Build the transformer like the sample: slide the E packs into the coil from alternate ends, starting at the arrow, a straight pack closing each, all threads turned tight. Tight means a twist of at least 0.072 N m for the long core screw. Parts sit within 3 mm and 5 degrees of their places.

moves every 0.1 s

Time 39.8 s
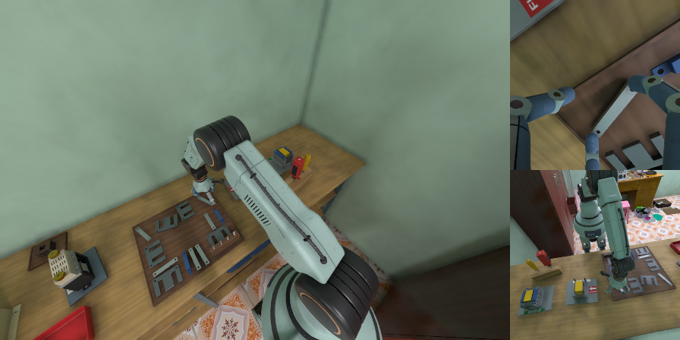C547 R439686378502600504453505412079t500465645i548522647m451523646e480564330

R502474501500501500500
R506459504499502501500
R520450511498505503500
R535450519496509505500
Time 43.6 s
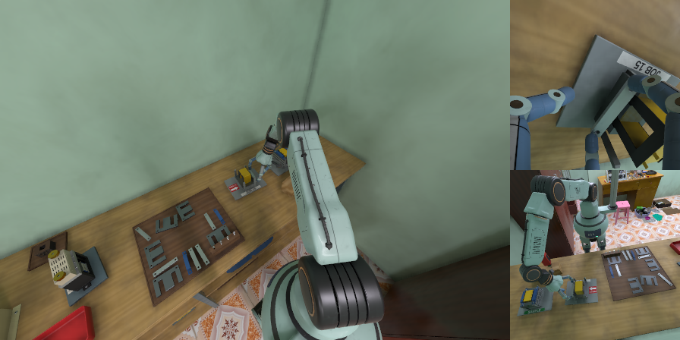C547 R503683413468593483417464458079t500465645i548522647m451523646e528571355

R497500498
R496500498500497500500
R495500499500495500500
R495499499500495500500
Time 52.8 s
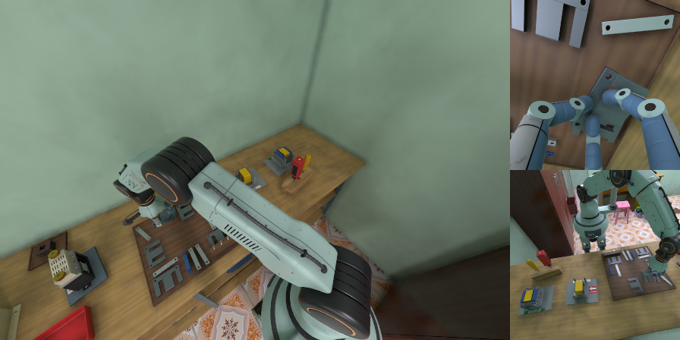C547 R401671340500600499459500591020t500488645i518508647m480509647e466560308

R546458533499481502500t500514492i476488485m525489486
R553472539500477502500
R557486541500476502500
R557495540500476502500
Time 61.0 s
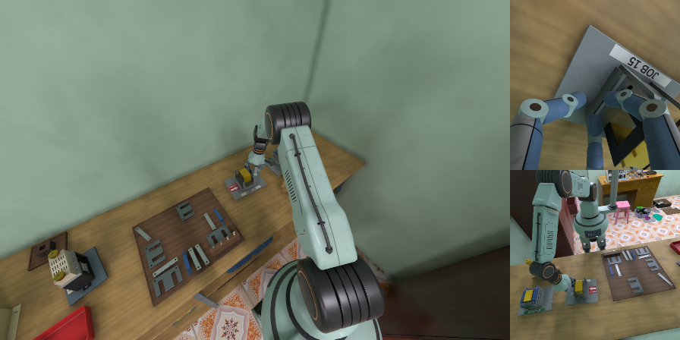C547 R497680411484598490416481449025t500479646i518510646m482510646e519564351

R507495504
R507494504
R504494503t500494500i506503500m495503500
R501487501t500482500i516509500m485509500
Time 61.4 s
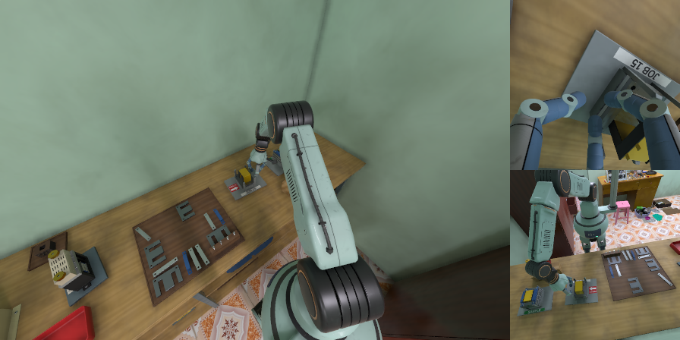C547 R500678412484598490416481449029t500478647i519511646m480511646e521563351

R499478499500499500500t500471500i525514500m476514500
R493466491501496500500t500465500i531518500m469518500
R484460481502492501500
R471465468504486501500
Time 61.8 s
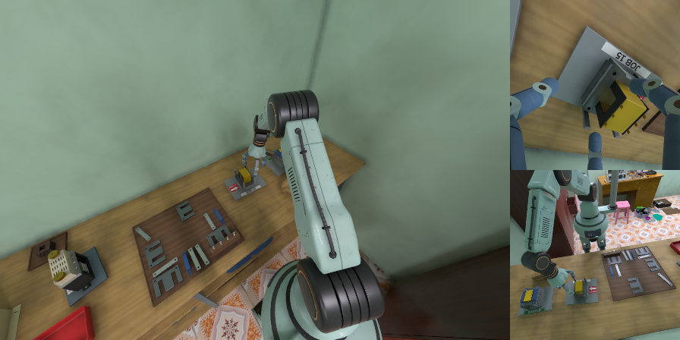C547 R496665408484598491419482444099t500441647i549528647m451529647e519553344

R461477456505481500500
R456488450505478500500
R454495448505476500500
R454499447505476500500
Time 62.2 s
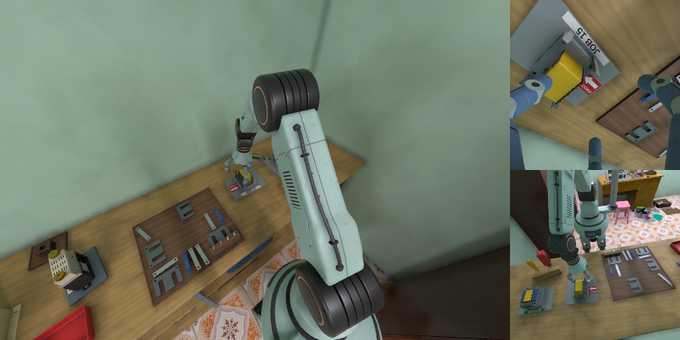C547 R479658388487599494441488420109t500438647i554531647m446531647e511539331

R454500447505477500500
R454500447505477500500
R455499448504477500500
R454499447504476500500
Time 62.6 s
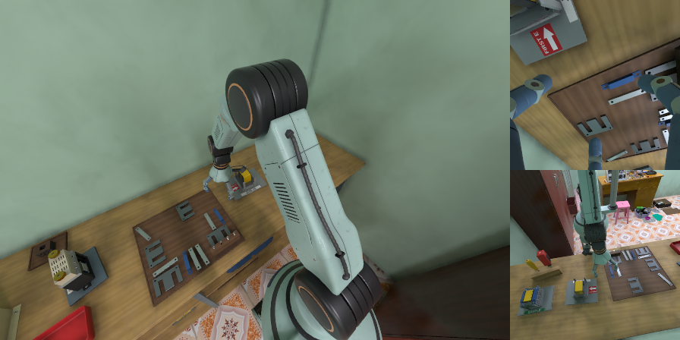C547 R459658365489599498472495404109t500438647i554531647m446532647e502533318

R454500446505476499500
R454500447505477499500
R454500447504477499500
R454500447504476499500
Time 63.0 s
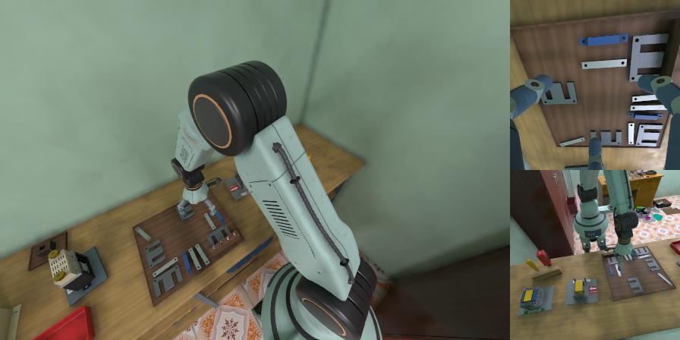C547 R440658342491600502507503400109t500438647i554531647m446532647e492532306

R454500447504477499500
R455500447504477498500
R455502447504477498500
R456511448503477498500
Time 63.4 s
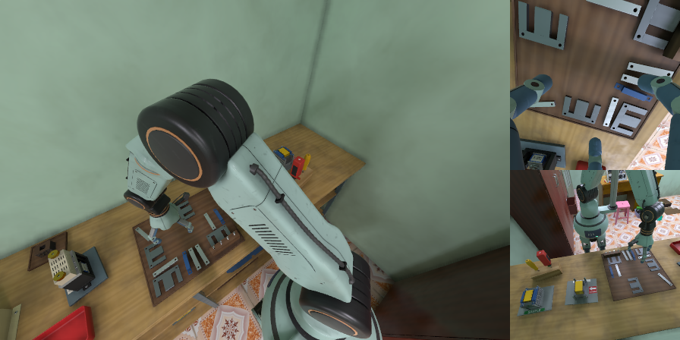C547 R420658319493600506541508409109t500438647i554531647m446532647e481534295

R459521452503479498500
R470534465502485499500
R481543477501490500500
R491543490500495500500
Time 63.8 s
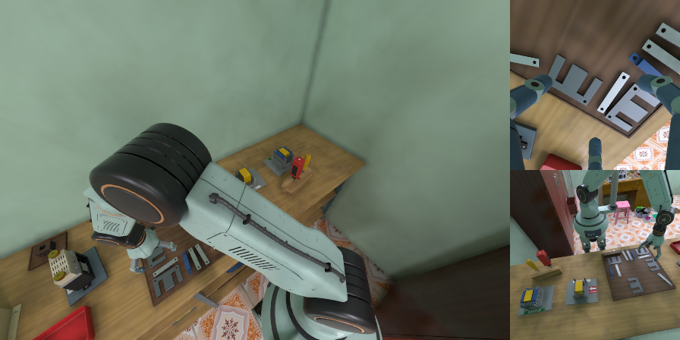C547 R407672303494600508562510422109t500438647i554531647m446532647e468545288

R497535497
R500521500500500501500
R501509500
R501502500
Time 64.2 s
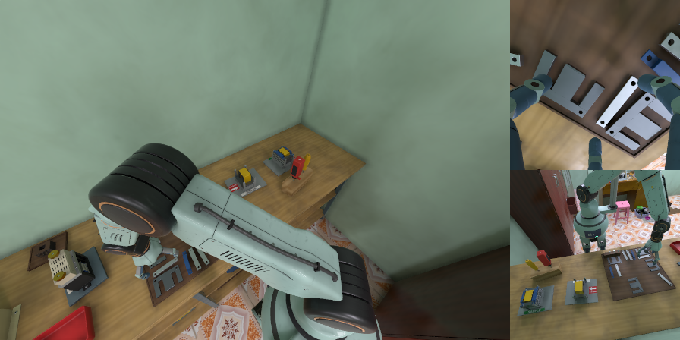C547 R406682302494599508563510423109t500438647i554531647m446532647e463552288

hold
hold
R500503501
R500505501
R500509501
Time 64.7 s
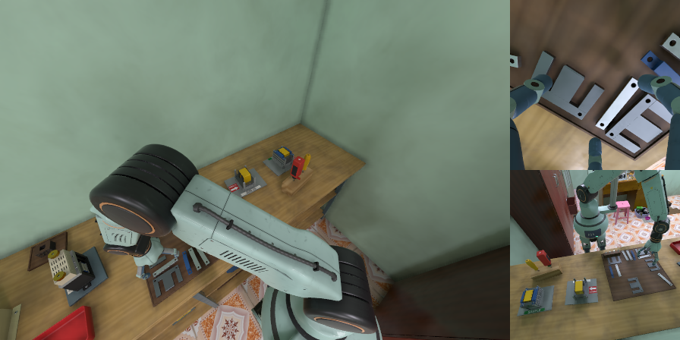C547 R406683303493599508563510423109t500438647i554531647m446532647e462553289

R500511501
R500510501
R500507501t500507500i495497500m505497500
R500505500t500513500i490494500m510494500
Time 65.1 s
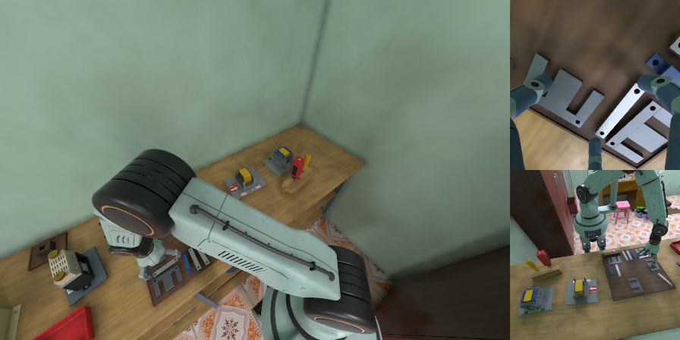C547 R406687303493599508563510423107t500439647i553531647m446531647e461555289

R500503500i490494500m510494500
Ri489494500m511494500
Rt500503500i489494500m511494500
Rt500503500i499501500m501501500
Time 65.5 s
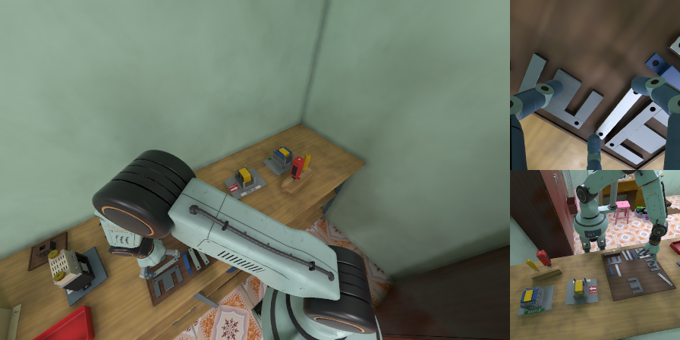C547 R406687303494600508563510423091t500450647i549526646m451527646e460556289

Rt500504500
Rt500504500
R500501500t500505500
Rt500505500
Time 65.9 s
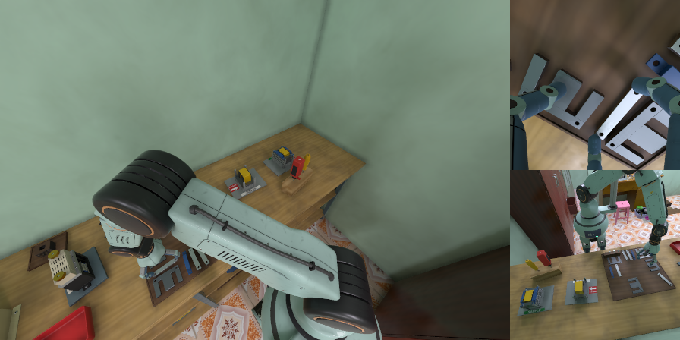C547 R406687303494600508563510423089t500455647i549527646m451528646e460556289

Rt500502499i494497500m506497500
R500500500t500504499i489494500m511495500
Rt500507498i485492499m515492499
R500498500
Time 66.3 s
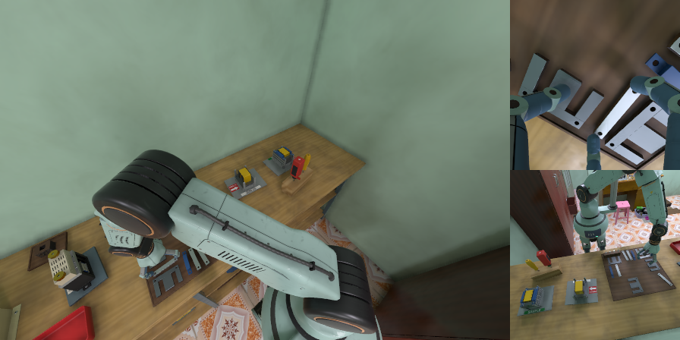C547 R406687303493599508563510423083t500461646i549524646m451525646e461556289

R500495500i485495499
R500486500t500501500m515496499
R500478501500502500500
R503480505500509499500
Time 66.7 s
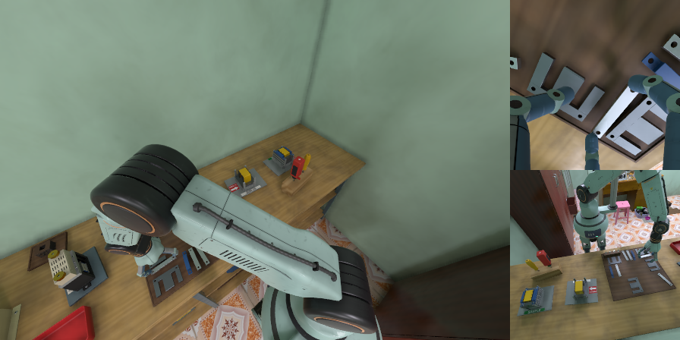C547 R406682303493599508562511423080t500465645i548523646m451523646e463552289

R508488511499517499500
R513495519499530500500
R517498527499542501500
R519499530499548501500
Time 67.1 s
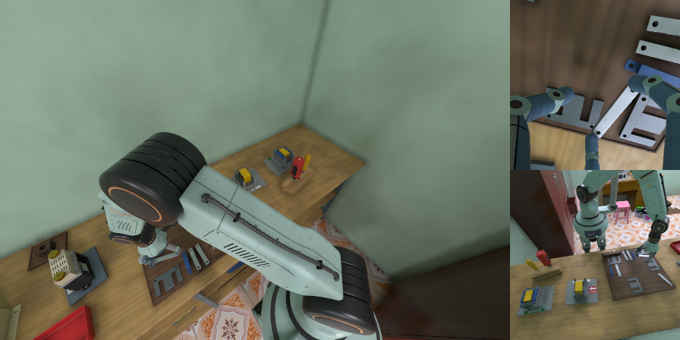C547 R411679311497600509525509404080t500465645i548523646m451523646e466549292

R520500531500550501500
R520500531501550500500
R520500531501550501500
R521500532502551501500
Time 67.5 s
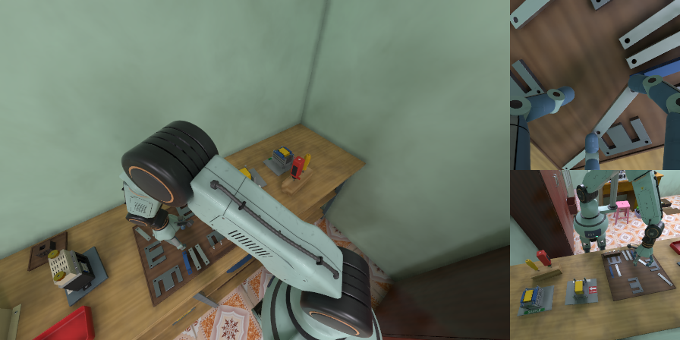C547 R420679324503599510452510413079t500465645i548523646m451523646e469549300

R521500531503550501500
R520500531504550501500
R520500531505550502500
R520500531506550502500
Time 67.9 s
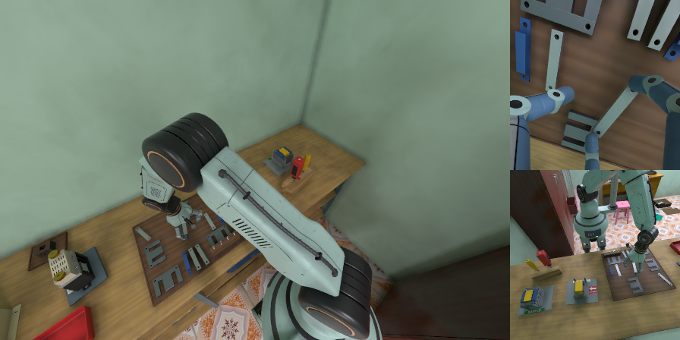C547 R429679338509599511406512469079t500465645i548523646m451523646e472550306

R520499531506550502500
R520499531507550502500
R520500531508550502500
R521500531509550503500
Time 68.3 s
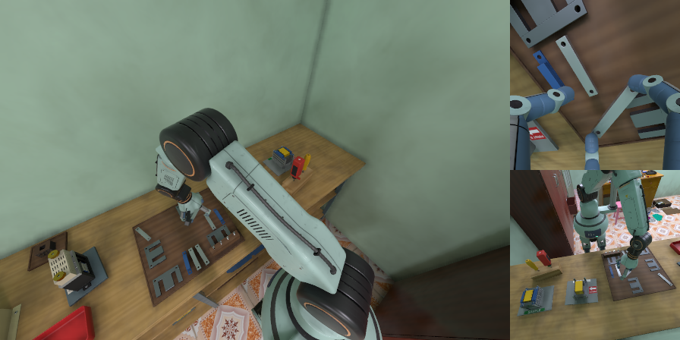C547 R438679351515598512410508544079t500465645i549522646m451523646e475551313

R521500531509549503500
R521500531510549503500
R520500531511550503500
R520500530512549503500
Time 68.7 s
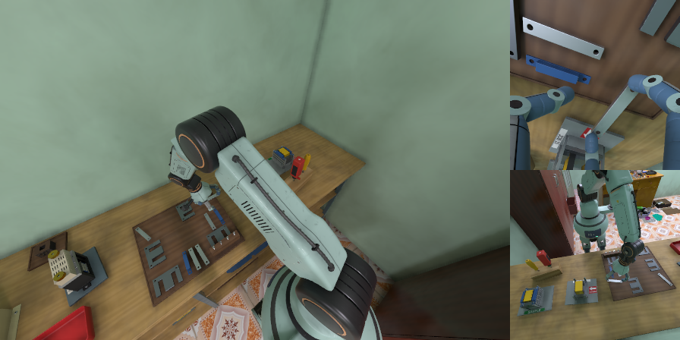C547 R447679365521597513463495593079t500465645i549522646m451523646e478554320

R520500531512549503500
R520500531513549504500
R520499531514548504500
R521499530515547504500
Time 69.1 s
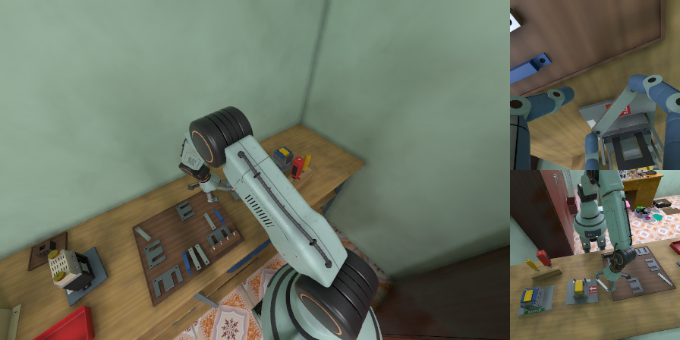C547 R456679378526595514535477591079t500465645i549522646m451523646e482557326

R520500530515546504500
R517500526514540503500
R513500520511532502500
R508501512507520502500
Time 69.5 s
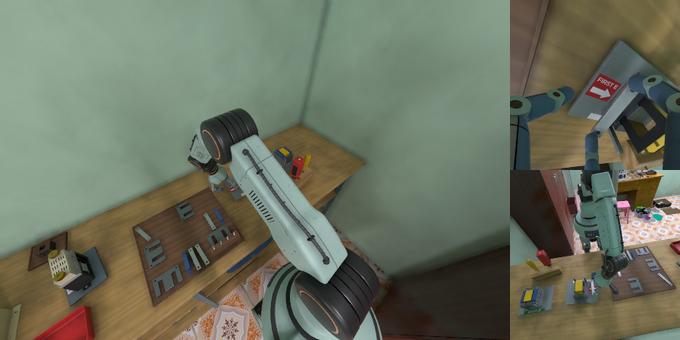C547 R464679389531594515580465550079t500465645i549522646m451523646e485561332

R504503505503508501500
R503504503
R504504503
R505503503
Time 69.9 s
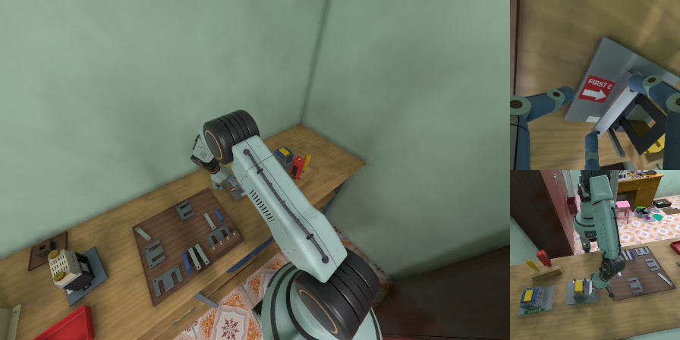C547 R465680391531594515583465543079t500465645i549522646m451523646e485562333

R504503502
R502501501
hold
hold
R500500500
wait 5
R501500501
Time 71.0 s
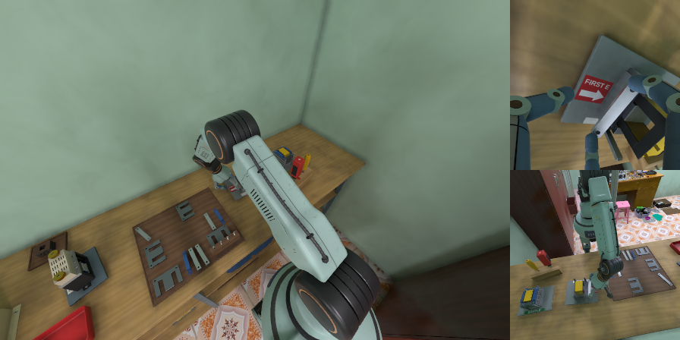C547 R467681392531594515583465543079t500465645i549522646m451523646e486562334

R503500502
R504499503501500499500
R503499502
R501500502500500500500
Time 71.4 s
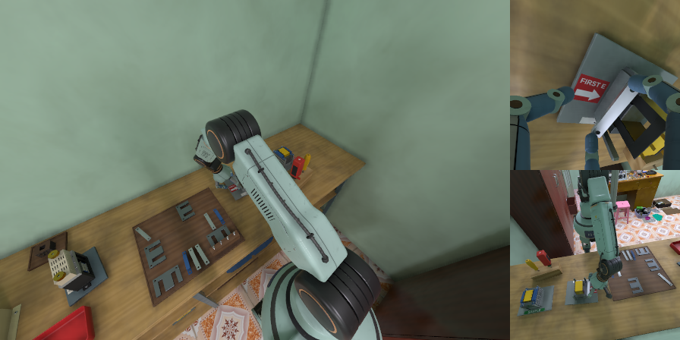C547 R468681393532593516583464543079t500465645i549522646m451523646e486562334

R500500503
R501500503
R503500502500499500500
R505500501500496500500
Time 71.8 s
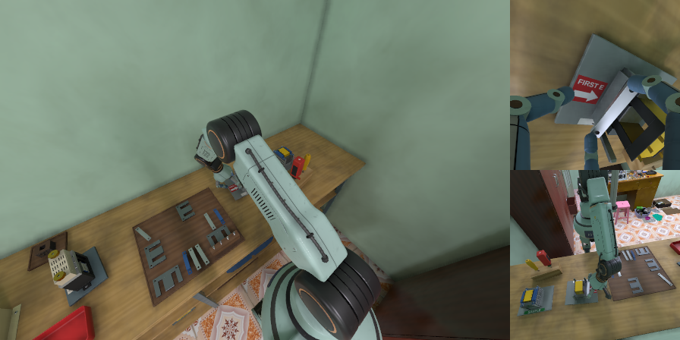C547 R469681394532593516583464543079t500465645i548522646m450522646e487563335

R505499500500495500500
R505499500500496500500
R505500501500497500500
R504500501
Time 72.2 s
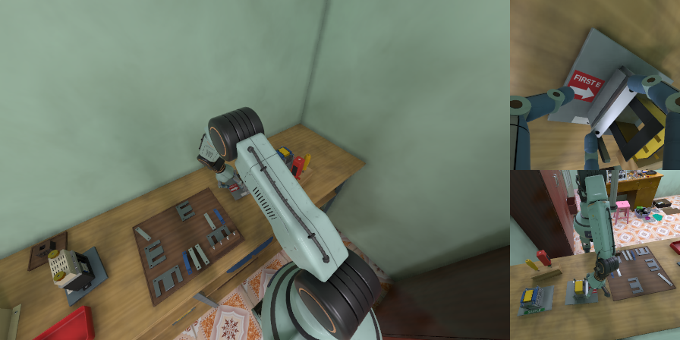C547 R471681394530594518580465548079t500465645i548522646m451522646e488561334

Ri487496499m514496499
Rt500495501i490498500m510498500
R498499500t500485502i498502500m503502500
R497499499t500479501i503505500m498505500
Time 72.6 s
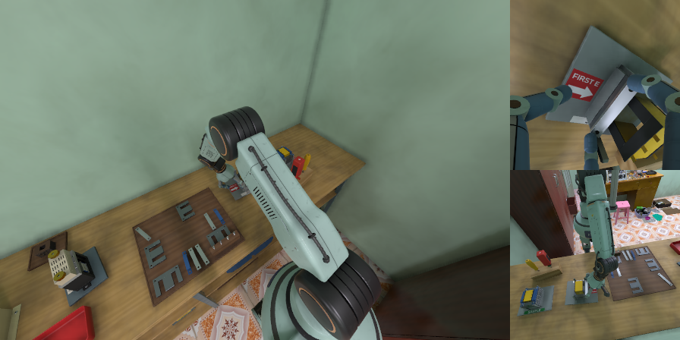C547 R471681394530594518580465549083t500459646i548521646m451522646e488561335

R497499498i503506500m498505500
R496499497t500491500i502507500m499506500
R495499497t500501500i498503500m502503500
R496498497498500504500t500507500i492498500m507498500
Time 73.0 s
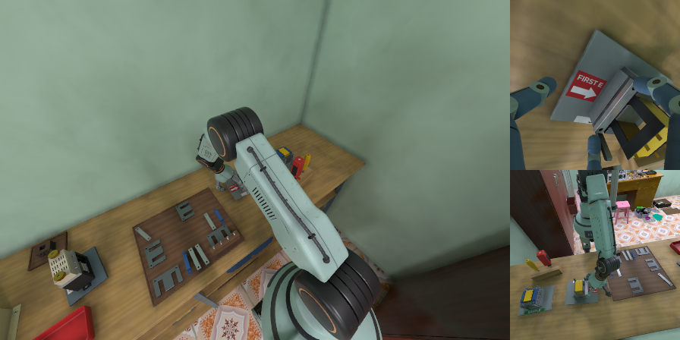C547 R469680393530594518580465549098t500443646i550529646m450528647e487561334

R497499498496501507500t500505500i496498500m505498500
R498501498497501506500i496498500m504498500
R497504498i500499500m501500500
R498505499
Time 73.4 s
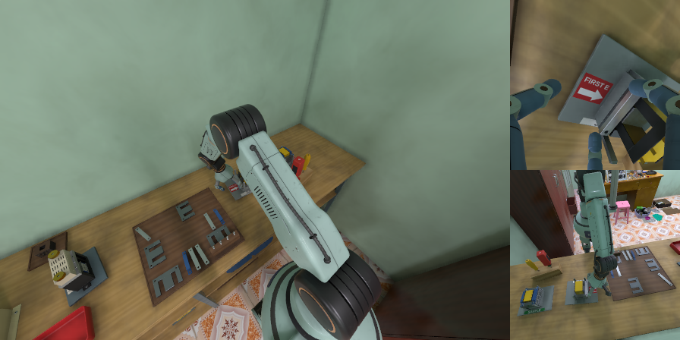C547 R468681392524596514583472549088t500448646i545526646m455526646e489559334

R500504500
R503502502
R504500503
R504499503
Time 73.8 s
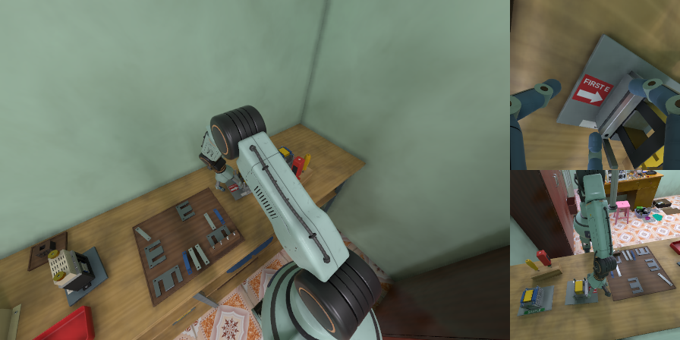C547 R468682393524596514583472549088t500448646i545525646m455526646e489560335

R504499502
R503499501i500501500
hold
R500500501
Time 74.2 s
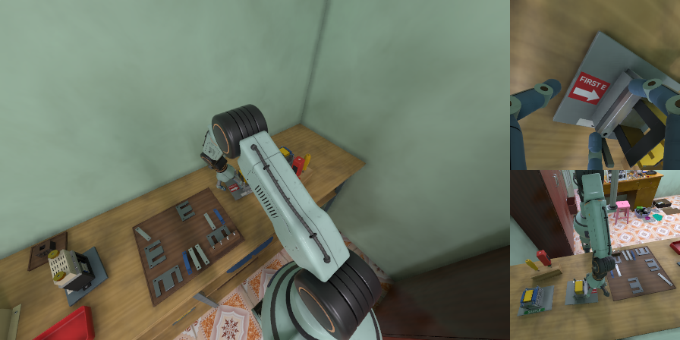C547 R470682393523596514583472549088t500448646i545526646m455526646e490560335

hold
hold
hold
R496497497
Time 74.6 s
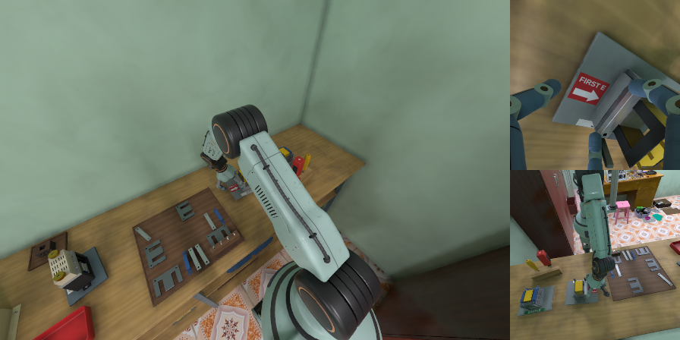C547 R469682393524596514583472549088t500448646i545526646m455526646e490560335

R493494495t500506500i495497500m505497500
R493494496t500512500i490494500m510494500
R493497496499500500500t500512500i490494500m510494500
R485500491498499501500t500512500i490494500m510494500
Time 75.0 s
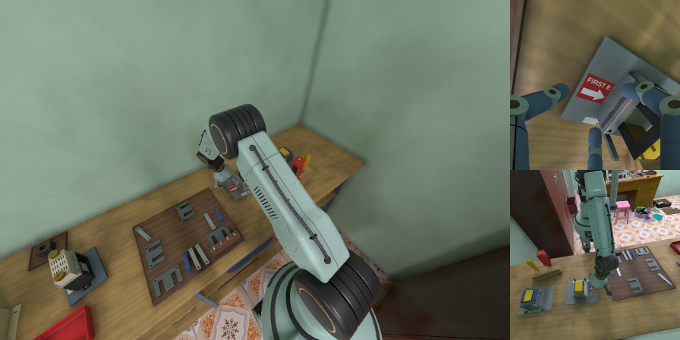C547 R466679391523596514583473549067t500460647i536521647m464521647e489559334

R474502484497498503500t500512500i490494500m510494500
R460503475497498505500t500512500i490494500m510494500
R449503467496498506500t500504500
R443503464495497506500t500504499i495497499m505497499
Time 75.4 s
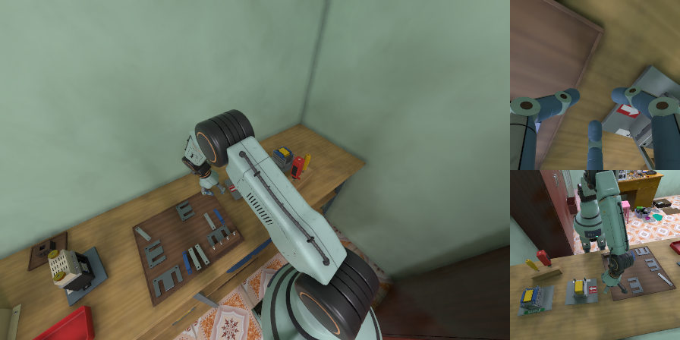C547 R447681379516598509582481553043t500471647i526515647m474515647e482560329

R442503464494497507500t500503500i496498500m504498500
R442503464495497507500t500503499i497498499m503498499
R443504464495497507500t500506499i493496498m507496498
R445504466495497507500t500501500i499499500m501499500
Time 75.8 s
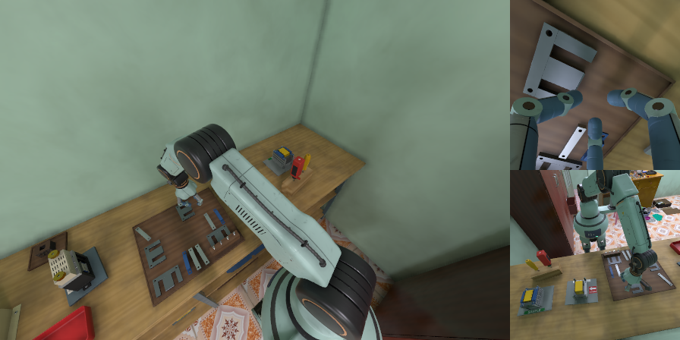C547 R422682364507600503581493558032t500476646i521512645m480512645e472565322

R452503470496498507500t500503500i495497499m504497499
R467502479497499505500t500498501i502501501m498501501
R482501489498499503500i502501501m498501501
R493500496
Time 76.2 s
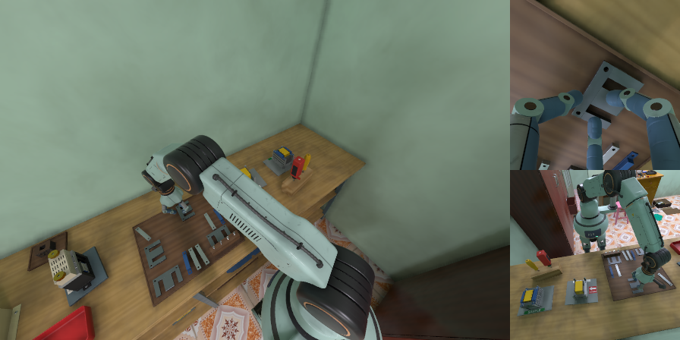C547 R409683356501600499580500560033t500475646i521512646m479512646e467569318

R499500499
hold
hold
R500502501
R500505501
